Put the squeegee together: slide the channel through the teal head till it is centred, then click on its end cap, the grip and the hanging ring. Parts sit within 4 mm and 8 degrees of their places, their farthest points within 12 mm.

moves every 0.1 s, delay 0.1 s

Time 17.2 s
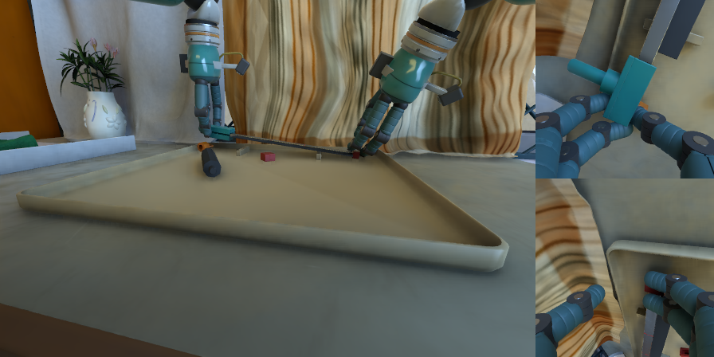C517 R543513356475584548470541414035t500473646i512526647m488524646e620470287 L470510370496599513501513401004t500512644i512480647m488501640e420460310 E500516

Rm500508502
Ri500501500m500509502 L512500497
hold
Rm500510502
Lt500481489
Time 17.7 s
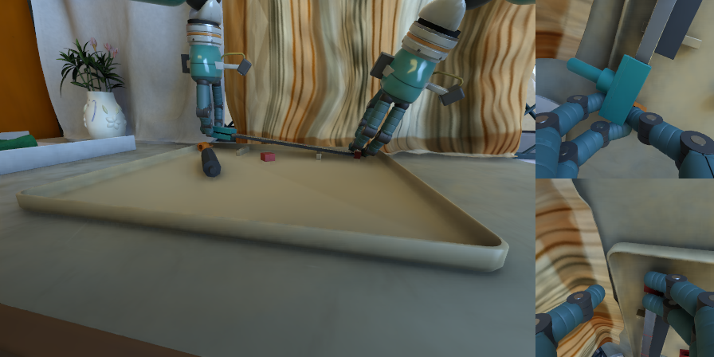C517 R543513356475584548471541414036t500473646i512526646m488524646e620470287 L471510370496599513501513401003t500508642i512476648m488499640e420460310 E500516

Rm500510502 L510500498
Rm500511502 L508500498
L505500499
Rm500511503 L501499500
L498499501t500482489m500502499
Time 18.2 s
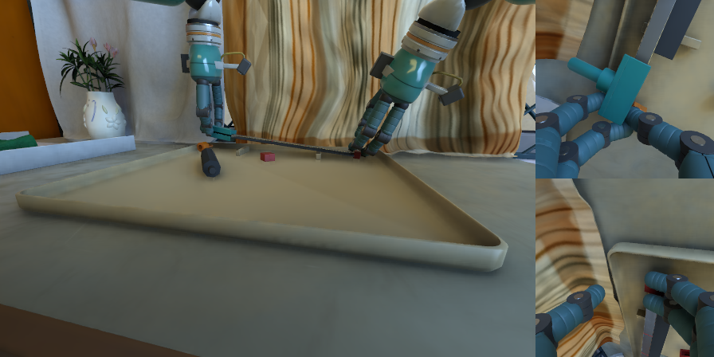C517 R543513356474584548471541414036t500473646i512526646m488525646e620470287 L470510370497599513501513401002t500507642i512476649m488501639e419460310 E500516

Rm500511503 L494499502
Rm500511502 L493499502
L494499502t500484491i500528489m500501500
Ri500498500 L496500501t500486492i500527490m500500501
L497500500t500485492
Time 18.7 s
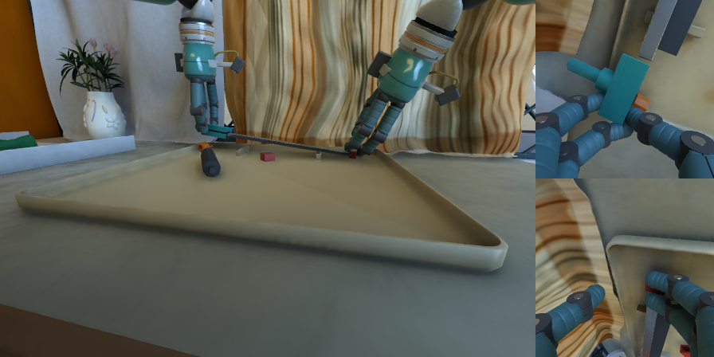C517 R541513356473583549470541414038t500473646i512527647m488527647e619471288 L467509371498599513500513401002t500508642i512476649m488501639e417460310 E500516

Li500527489
Rm500509501
Ri500497500
hold
Rm500508501
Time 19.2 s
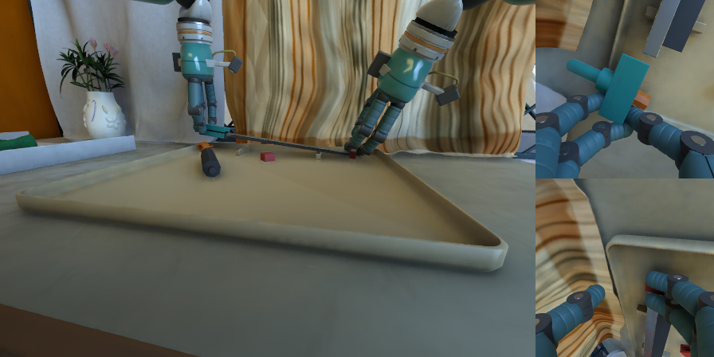C517 R541513356473583549470541414037t500473646i512527647m488527647e619471288 L467509371498599513501513401002t500508642i512476649m488501640e417460310 E500516

L500500500501500500500
Ri500497500 L500501498502499500500
L500501496503498499500
L500501495504498498500
L499501495504498498500
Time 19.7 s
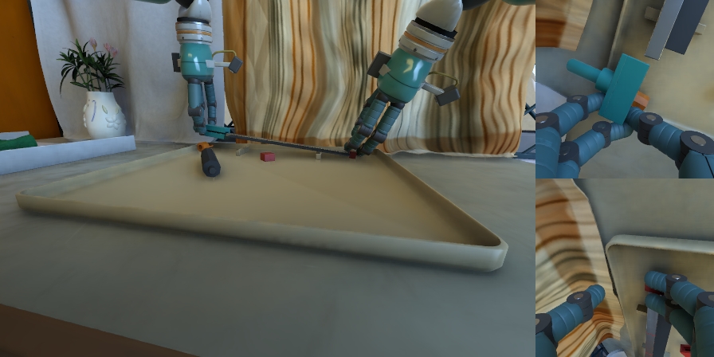C517 R541513356473583549470541414037t500473646i512526647m488527647e619471288 L467509369498599516502516401002t500508642i512476649m488501640e414460308 E500516

Rm500508501 L500501496504498498500
Rm500507501 L500501498
Ri500498499 L500500499
hold
L500500500
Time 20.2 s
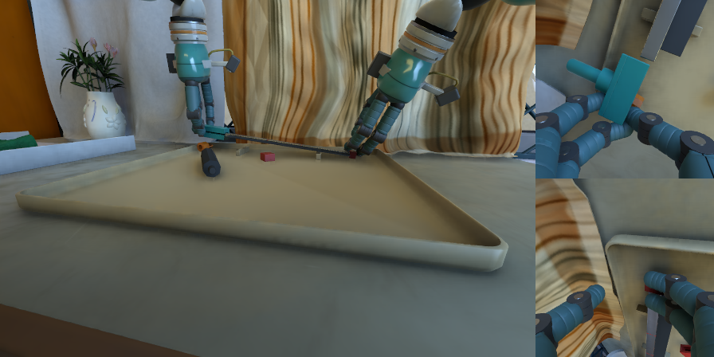C517 R541513356473583549470541414036t500473646i512525646m488527647e619471288 L467509368500598520505520402002t500508642i512476649m488501640e411460307 E500516

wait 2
Rm500506502 L500500499
L499500498500499500500
L498500497500498500500
Ri500501500 L498500497500498500500e496497498
Rm500505501 L499500497e498495499
L500500498500499500500
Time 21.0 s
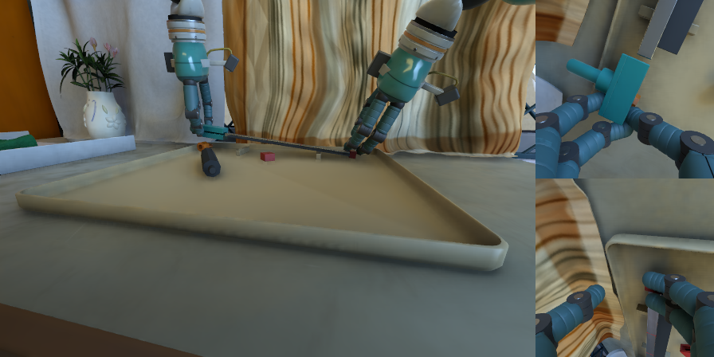C517 R541513356473583549470541414036t500473646i512524646m488527647e619471288 L466510366500598521507521402002t500508642i512476649m488501640e409459307 E500516

Ri500502501
hold
Ri500502501m500504501
hold
Ri500503501 L500500500
Rm500503501 L500500499
hold
Ri500504501m500503500 L500500499500499500500
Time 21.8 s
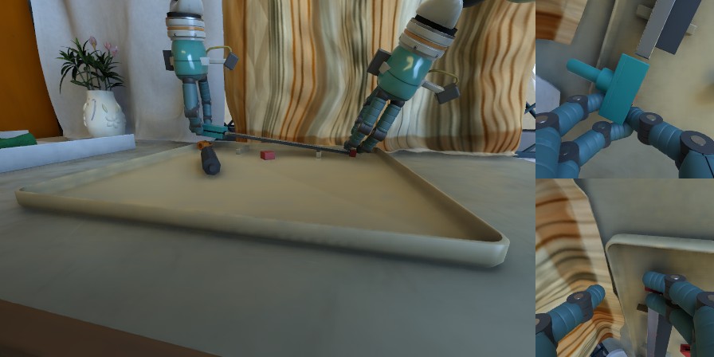C517 R541512356473583549470541414036t500473646i512525646m488527647e619471288 L466509366500598521508521402002t500508642i512476649m488501640e409458306 E500516

L500500499
L500500499
Ri500504501m500502500 L502500498
L504501498
Ri500504501m500502501 L506501499
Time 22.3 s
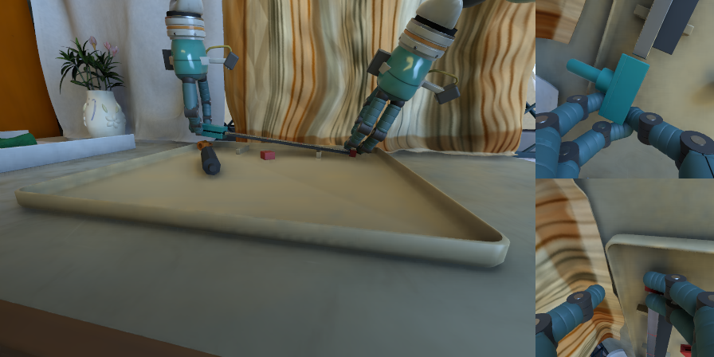C517 R541512356473583549470541414037t500473646i512525646m488527646e619471288 L467509365499598521509521403002t500508642i512476649m488501640e409458307 E500516

Ri500504501m500502501 L508501499
L511501497
L513501497t500482489i500529488m500502499
Rm500502501 L513501497i500530488
Rm500502501 L512501498t500481489i500532488m500504499
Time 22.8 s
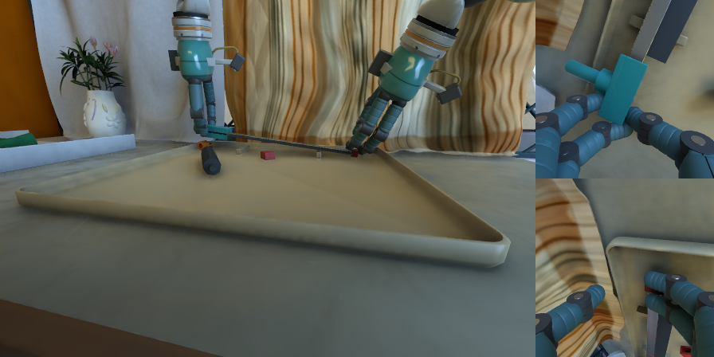C517 R542512356474583549470541414036t500473646i512525646m488526646e620470287 L470509364498598521510521403002t500507642i512476649m488501640e411458308 E500516

R496502501 Lt500481489i500533487
hold
Ri500505501 L509500498m500505498
hold
Ri500506501
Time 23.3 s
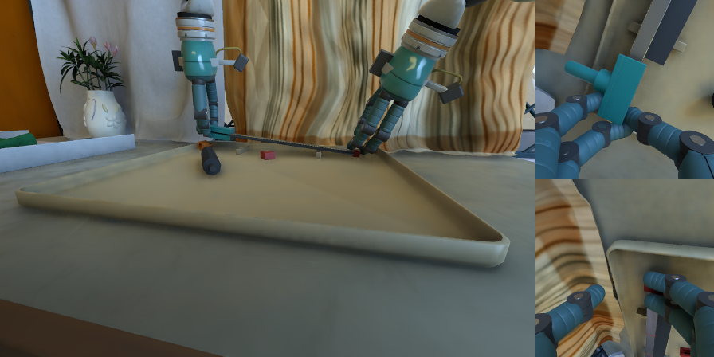C517 R542512356474584548470541414036t500473646i512525646m488526646e620470287 L470509364498598521510521403002t500507642i512475649m488501640e412458308 E500516

Lt500483490i500532487m500504498
Ri500506502 L510501497
L512501497499502499500
Rm500503502 L516502497498503499500
L520502496497504498500
Ri500507502 L524503495497504497500
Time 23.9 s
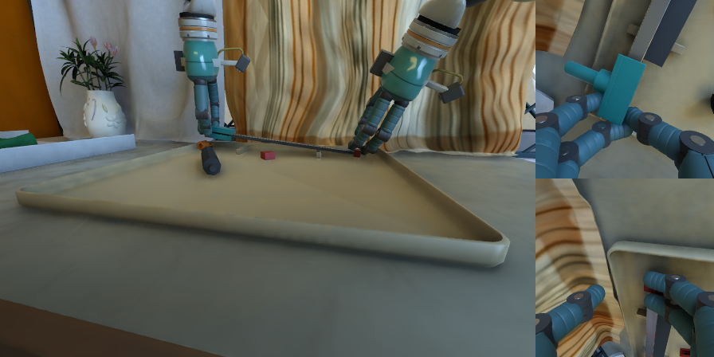C516 R543512356475584548471541414036t500473646i512525646m488525647e620470287 L472510364498598519509519402002t500507642i512475649m488501640e414459309 E500516

L526503495497504497500
L525503495497504498500
Ri500508502 L522502495497504498500
Rm500504501 L518501497498504498500
L514501499499505498500
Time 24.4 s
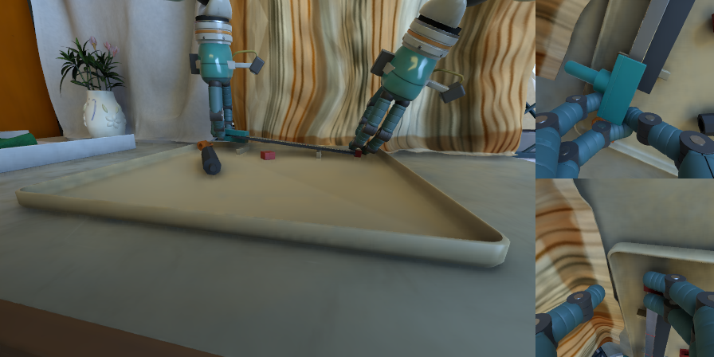C516 R543512356475584548471541414036t500473646i512525646m488525647e620470287 L478511363500599515507515401002t500507642i512475649m488501640e419460310 E500516

L511501503499506498500
Ri500509502 L509500507499507498500t500486493i500525492m500503499
L507500509500507498500t500495498i500509498m500501500
Rm500505501 L505500509500506499500t500501500i500499500m500499500
L504500506500505499500t500502500i500498500m500498501
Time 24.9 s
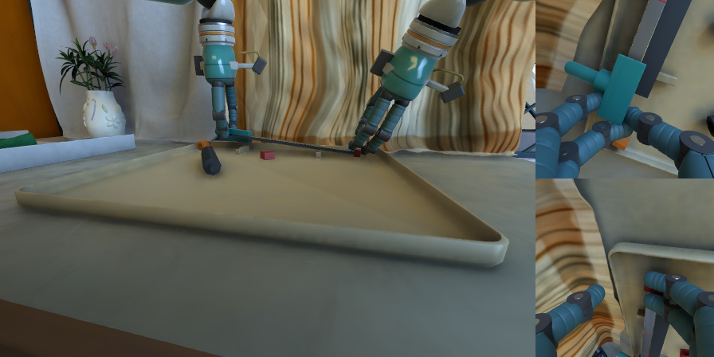C517 R543512356474584548471541414036t500473646i512526646m488525647e620470287 L479511367502599514499514401003t500507642i512474649m488501640e421460311 E500516

L504500503t500503499i500498499m500497500
L502499502500502497500t500504500i500497499m500495500
L499498502501501495500t500513502i500495498m500480505
L494495503503501490500t500514503i500497497m500474506
L489493505505501487500t500512502i500501497m500471506
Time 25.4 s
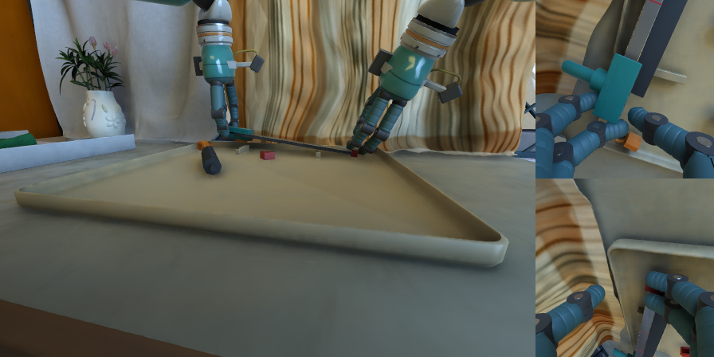C517 R542512356474583549470541414037t500473646i512527647m488526647e619470288 L479510369508599515497516401021t500517643i512467648m488490642e417461310 E500516

L486492508506500485500t500507501i500504499m500484503
Ri500505501 L486491509506500485500t500504501i500506500m500498501
Ri500504501 L490493510505501487500
L494496512503501491500m500505500
Ri500503500m500503500 L500499513501500495500
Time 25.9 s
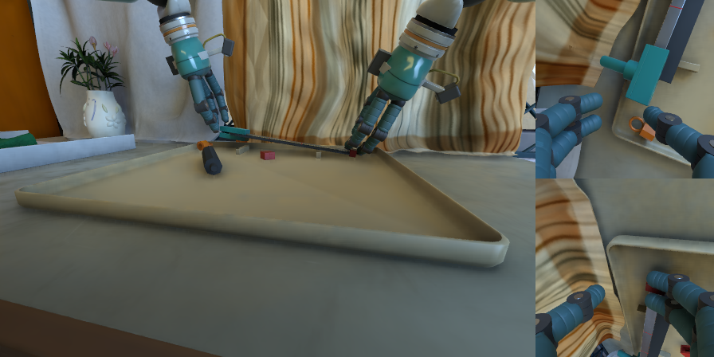C517 R541512356473583549470541414038t500473646i512528647m488527647e619470288 L473505373532591525501526403037t500527645i512473646m488472646e404464305 E500516

L503500513m500501500
Ri500502500 L504500511
L503500508
L502500505
Ri500501501 L501501502
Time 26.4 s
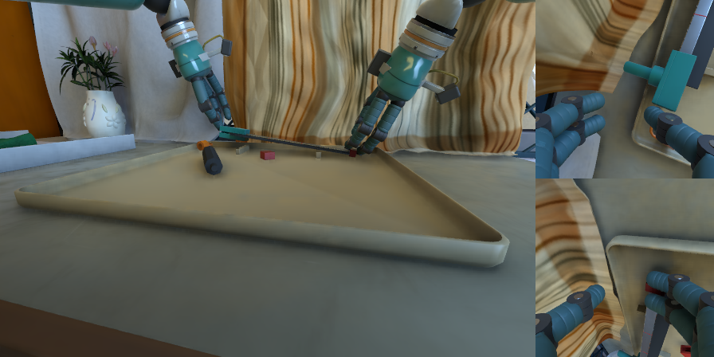C517 R541512356473583549470541414038t500473646i512528647m488526646e619471288 L475505379535590525502526403036t500527645i512474646m488474646e409465307 E500516

hold
Rm500503501
Ri500500501
Ri500499500
hold
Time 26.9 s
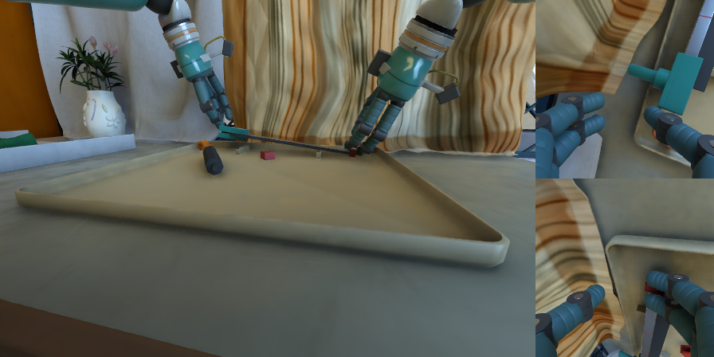C517 R541512356473583549470541414037t500473646i512528647m488526646e619471288 L475505379534590525502526404036t500527645i512474646m488474646e409465307 E500516

L500500501
hold
Ri500499499
hold
Ri500498499
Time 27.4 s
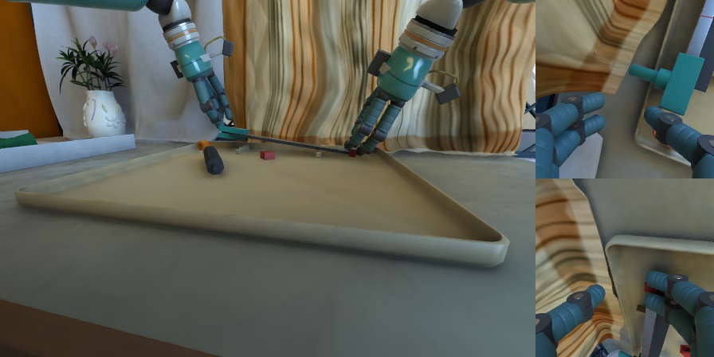C517 R541512356473583549470541414037t500473646i512527647m488526646e619471288 L475505379534590525502526404036t500527645i512474646m488474646e409465307 E500516

hold
hold
Rm500504501
hold
hold
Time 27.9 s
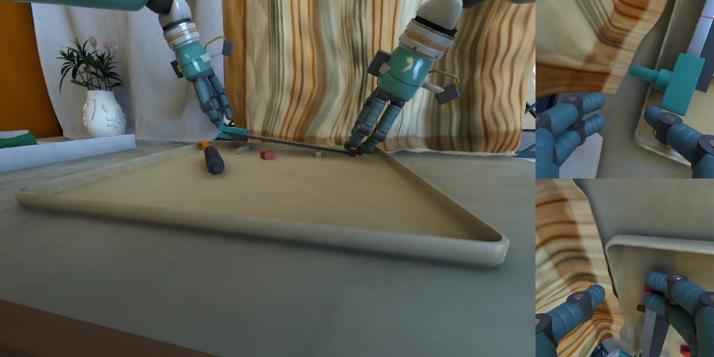C517 R541512356473583549470541414036t500473646i512526646m488525646e619471288 L475505379534590525502526404036t500527645i512474646m488474646e409465307 E500516

hold
Ri500498500m500505501
Rm500505502
hold
hold
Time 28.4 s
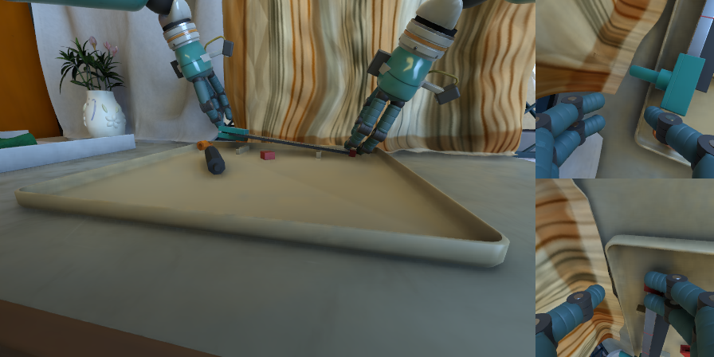C517 R541512356473583549470541414036t500473646i512526646m488525647e619471288 L475505379534590525502526404036t500527645i512474646m488474646e409465307 E500516

L499500499
Ri500500501 L499500497501499500500
L499499496501498501500
Rm500506501 L499499495500498501500
L501499494500498500500
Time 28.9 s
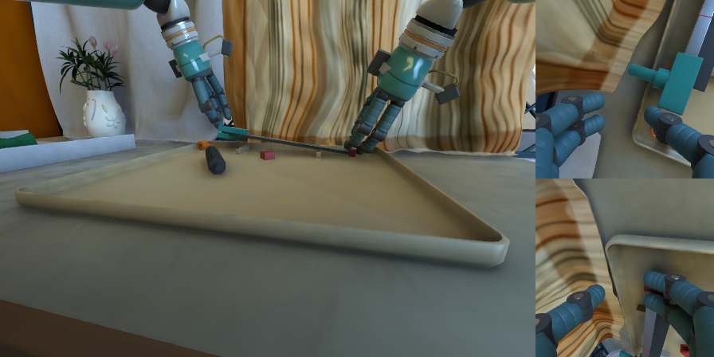C517 R541512356473583549470541414036t500473646i512525647m488525647e619471288 L474505378533590527503527404036t500527645i512474646m488474646e407464306 E500516

L503500494500498500500
L507501495t500501500
Ri500501500 L511501496
L516501495t500504501
Rm500506501 L521502494t500506502
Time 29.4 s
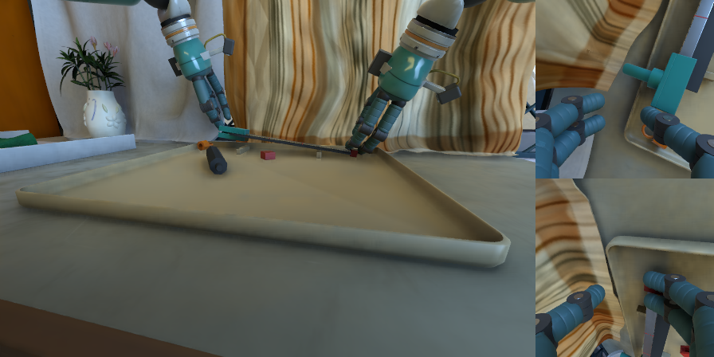C517 R542512356474583549470541414036t500473646i512525647m488525647e620470287 L475505376531591528505528404031t500522644i512474646m488474646e407464306 E500516

L526503492t500509502
Ri500502500m500507501 L532504491t500513503
L538504489t500517504
Ri500503501m500508502 L540505488t500520505
Rm500508502 L539505487t500521505
